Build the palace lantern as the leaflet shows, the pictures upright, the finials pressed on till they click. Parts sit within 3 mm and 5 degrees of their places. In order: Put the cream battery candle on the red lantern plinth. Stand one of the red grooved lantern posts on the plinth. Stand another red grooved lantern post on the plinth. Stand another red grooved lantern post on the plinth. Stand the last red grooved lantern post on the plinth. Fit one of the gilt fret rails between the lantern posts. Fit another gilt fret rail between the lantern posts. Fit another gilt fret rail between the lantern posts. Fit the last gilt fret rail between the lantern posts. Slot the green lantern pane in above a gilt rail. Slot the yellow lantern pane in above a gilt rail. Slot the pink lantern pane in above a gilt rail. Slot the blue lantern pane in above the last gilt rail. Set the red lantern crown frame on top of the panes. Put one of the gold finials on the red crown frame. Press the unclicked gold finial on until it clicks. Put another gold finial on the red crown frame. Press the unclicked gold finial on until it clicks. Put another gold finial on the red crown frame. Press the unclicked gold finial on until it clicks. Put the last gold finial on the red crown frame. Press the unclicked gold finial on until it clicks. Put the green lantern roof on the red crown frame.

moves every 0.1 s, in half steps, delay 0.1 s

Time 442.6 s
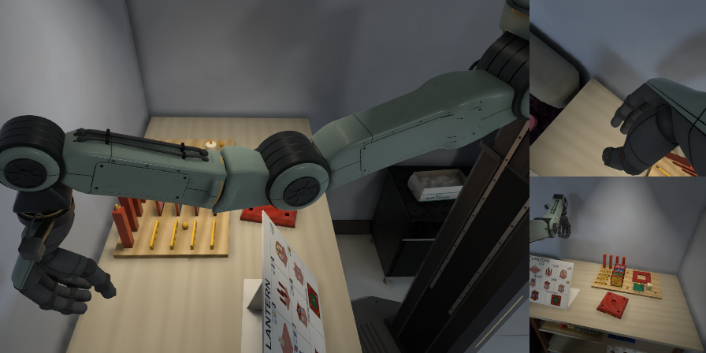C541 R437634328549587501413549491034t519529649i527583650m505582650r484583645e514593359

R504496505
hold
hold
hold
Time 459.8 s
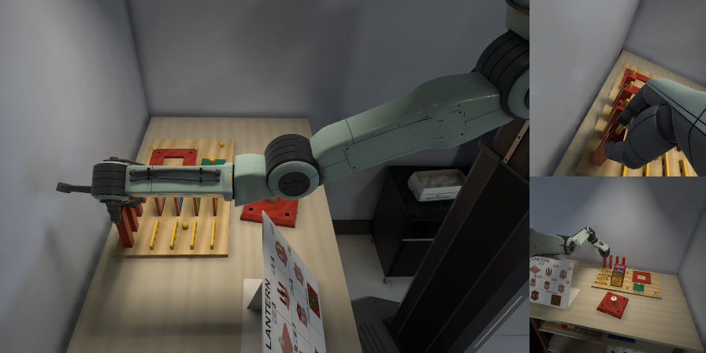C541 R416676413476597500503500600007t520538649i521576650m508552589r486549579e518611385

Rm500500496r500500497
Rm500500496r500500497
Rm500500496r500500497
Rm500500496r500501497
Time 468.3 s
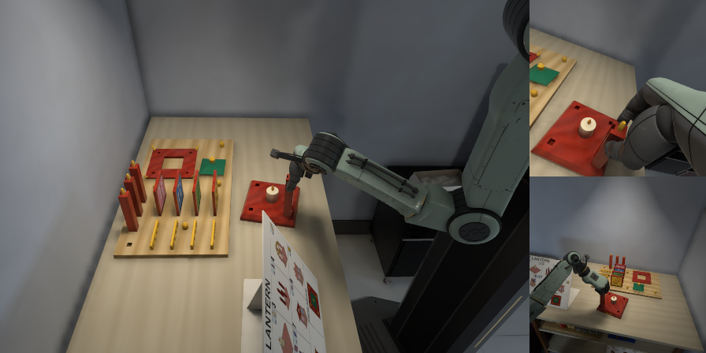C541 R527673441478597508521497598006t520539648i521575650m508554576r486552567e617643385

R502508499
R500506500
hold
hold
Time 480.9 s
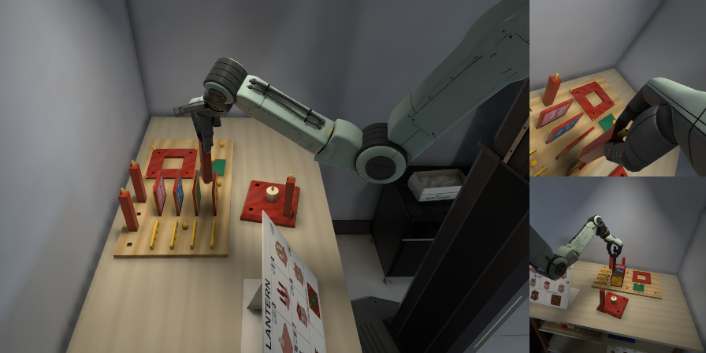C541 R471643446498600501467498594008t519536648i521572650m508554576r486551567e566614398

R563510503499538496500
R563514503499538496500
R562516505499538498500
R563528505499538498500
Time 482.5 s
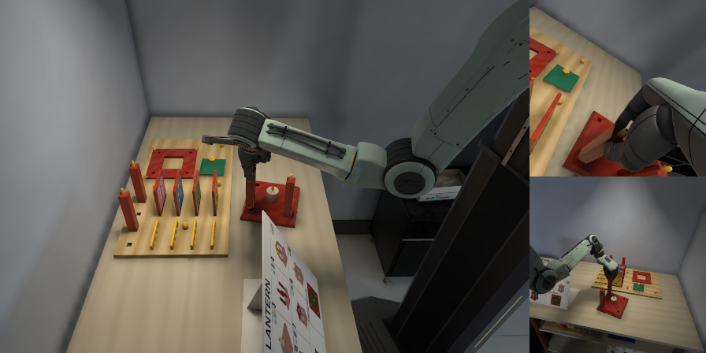C541 R499668447501600502519498598008t521536648i521572650m508554576r486551567e580619394

R502504499500498500500
R500506500t500514496i502486495
R500508500
R500510500
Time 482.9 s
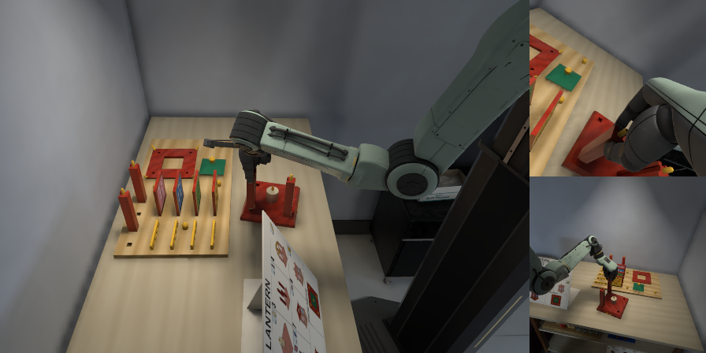C541 R499669447502600502518498598008t520536648i521572650m508554576r486551567e580619394

R500512500
R500512500
R502512499
R500508500
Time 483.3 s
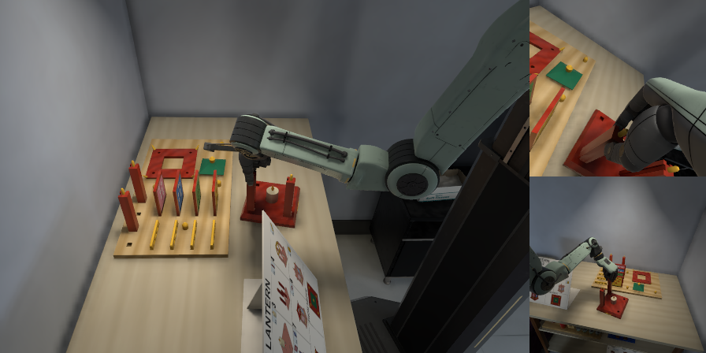C541 R499672447502600502518498598008t520536648i521572650m508554576r486551567e580619394

R500502500
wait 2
R500500500t502510498i502489497
R500502500t501503499i501496499
Rt500499500i500501500
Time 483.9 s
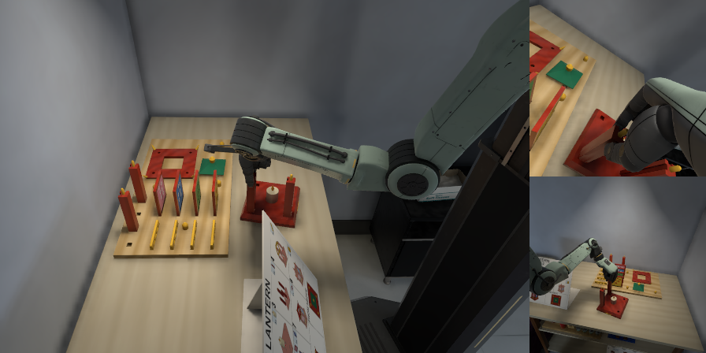C541 R499673447501600502518498598009t520535648i521572650m508554576r486551567e580619394

hold
Ri500501500
R500496500t500499500i500501500
R500478500t500497500i500503500
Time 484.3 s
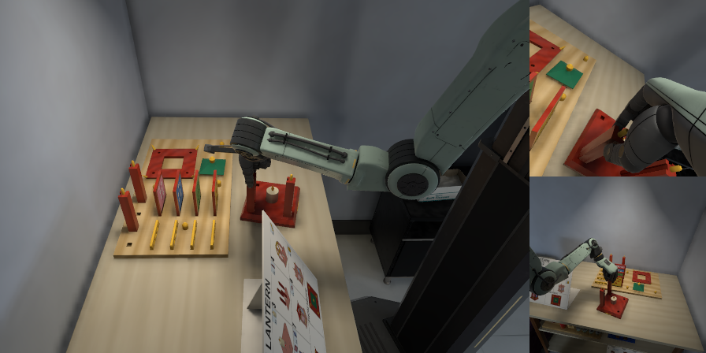C541 R499672447501600502518498598011t520534649i521575651m508554576r486551567e580619394

R500454500t500493500i499508499m500499503r500499504
R498426501t500491500i498511499m500498505r500499506
R494406500t500492500i499510500m500499509r500499506
R482398502500498500500t500496500i499506500r500499507
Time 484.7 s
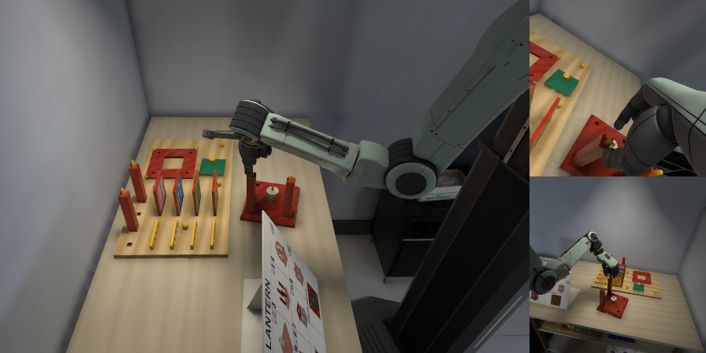C541 R499657447501600502518498598025t520525649i520585650m508552582r486550573e578619395

R465400504501498502500t500499500r500499506
R448406504499498504500t500501500m500500503r500499505
R434414507499496504500m500500503
R424424508499496504500
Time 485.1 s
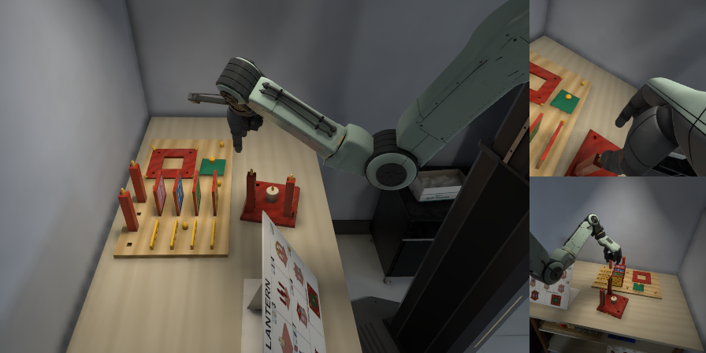C541 R488636448498600502516498599027t520524649i519588650m508552587r486549579e565613398

R418434509500496506500m500500502
R412442509501494508500
R409446508502494510500
R407446508500496511500
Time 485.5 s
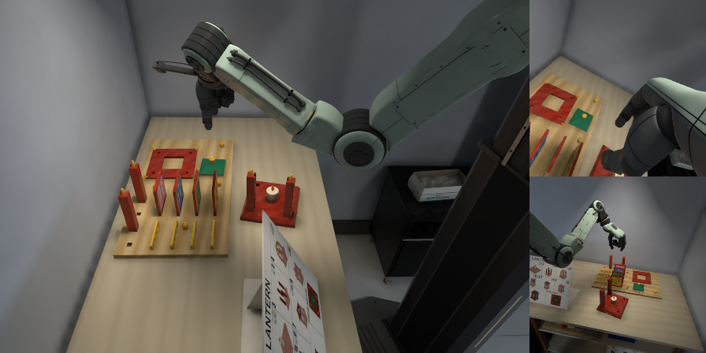C541 R468622450492600503513498599026t520525649i519588650m508552589r486549580e548603401

R405448509500496511500
R405448509502494510500
R407450508502494510500
R408450510500494511500
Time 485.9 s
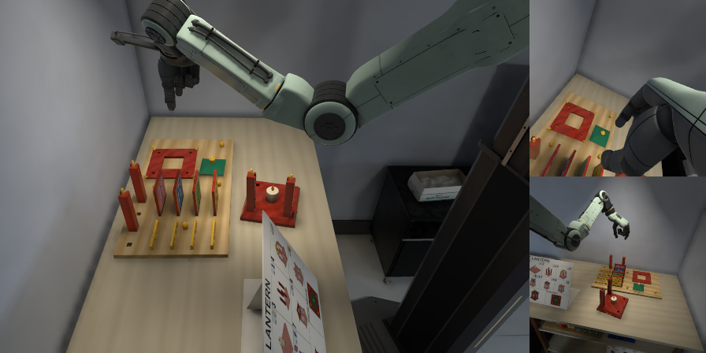C541 R446611452486599502509499600026t520525649i519588650m508552589r486549580e533589403

R408450510500494511500
R408452510500494511500
R407458508500496511500
R418470509500496511500
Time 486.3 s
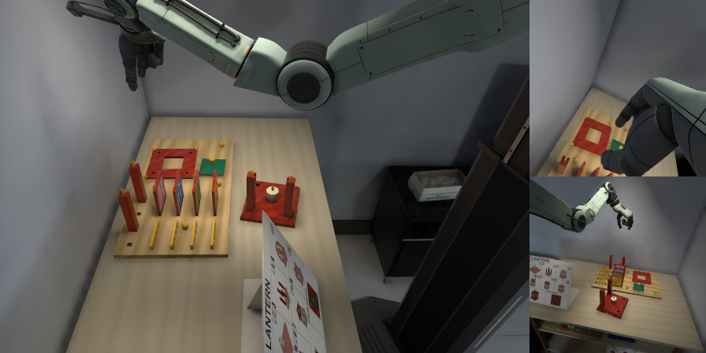C541 R425600454480598501505500600026t520525649i519588650m508552589r486549580e520570406

R431484508499496509500
R455504506500498506500
R479520501
R494524500501498504500
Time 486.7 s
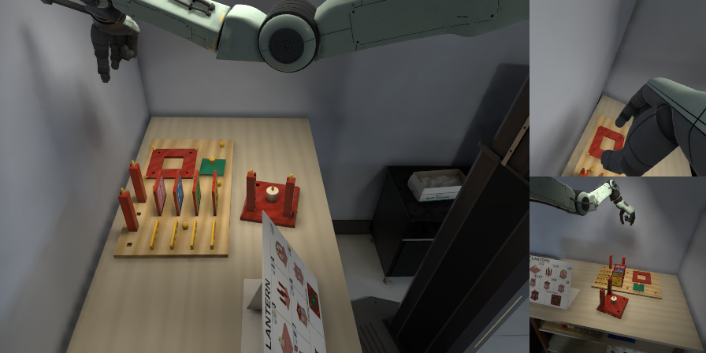C541 R414601455476597500503500600026t520525649i519588650m508552589r486549580e514558407

hold
hold
hold
hold
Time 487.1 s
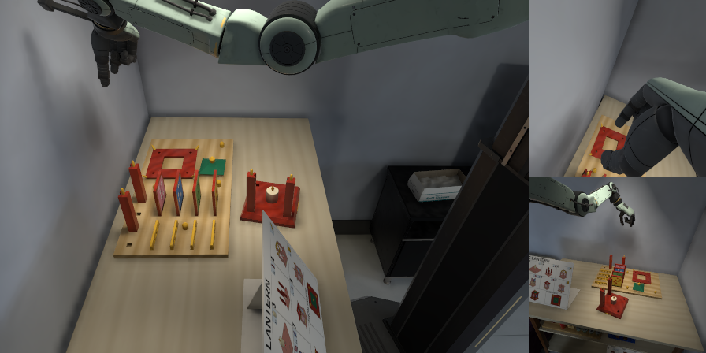C541 R414602455475597501503500600026t520525649i519588650m508552589r486549580e515559407

R500504500
R500510500e500510500
R500520500e500520500
R500530500e500530500
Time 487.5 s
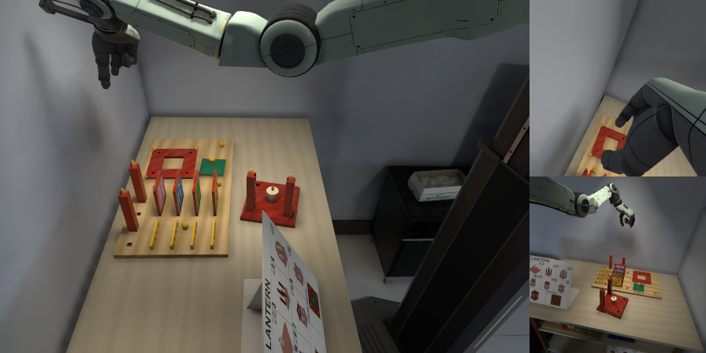C541 R414604455475597501503500600026t520525649i519588650m508552589r486549580e515562407

R500538500e500536500
R500546500e500540500
R499546498e500540500
R499540498e500540500
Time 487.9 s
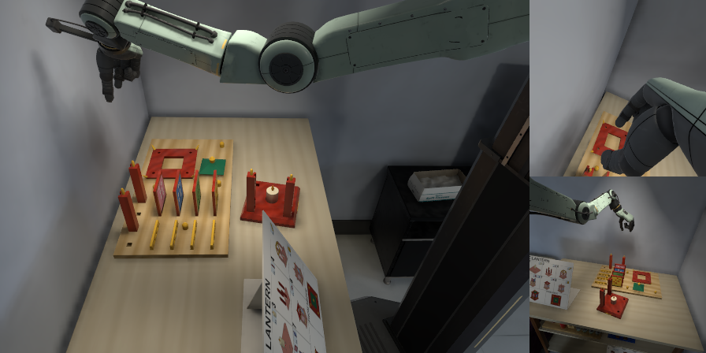C541 R414614455475597501503500600026t520525649i519588650m508552589r486549580e515570407

R502538499e500542500
R502540499e500540500
R500538500e500536500
R500534500e498536501
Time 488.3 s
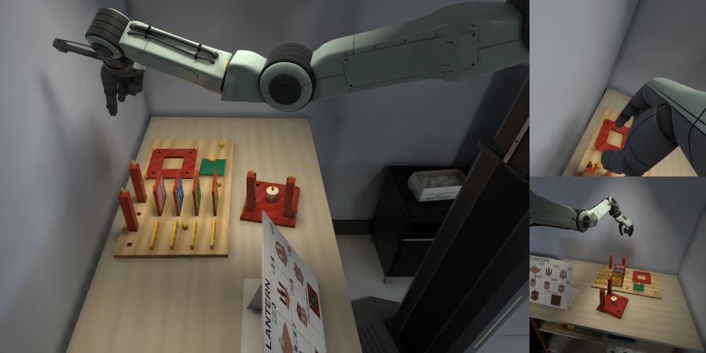C541 R414624455475597501503500600026t520525649i519588650m508552589r486549580e515579407

R500536500e500538500
R500538500e500538500
R500536500e500538500
R500538500e500538500
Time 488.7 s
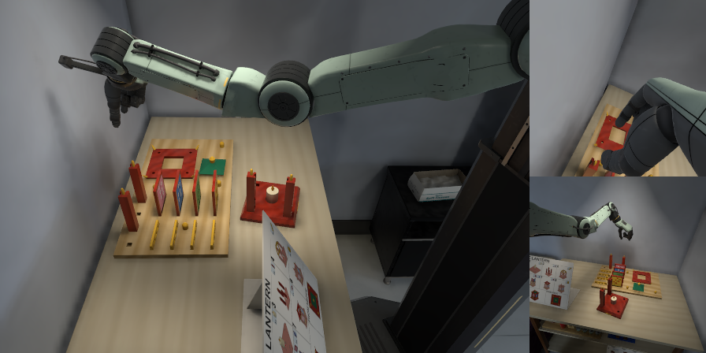C541 R414631455475597501503500600026t520525649i519588650m508552589r486549580e515588407

R500538500e500538500
R500536500e500538500
R500538500e500538500
R500538500e500538500
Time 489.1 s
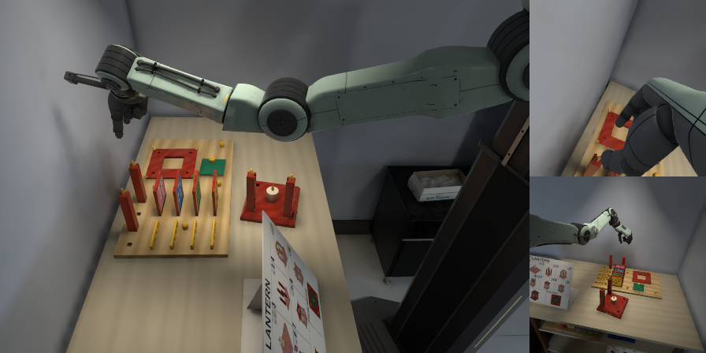C541 R414640455475597501503500600026t520525649i519588650m508552589r486549580e515596407

R502538499e500540500
R502536499e500538500
R500534500e500534500
R500532500e498534501
